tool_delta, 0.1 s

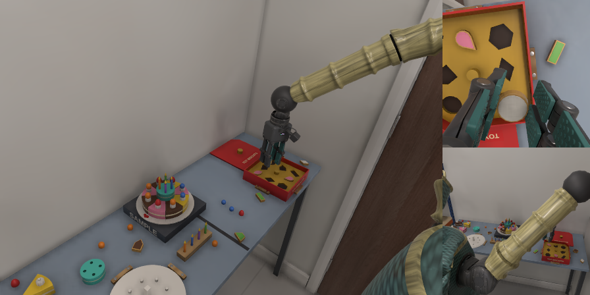R 237 587 880, -1 100 -1, -88 -1 -48, 34. Base. Camera 714, 5 53 84, 100 -10 0

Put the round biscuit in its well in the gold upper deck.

R464452515501499508466 B500500500
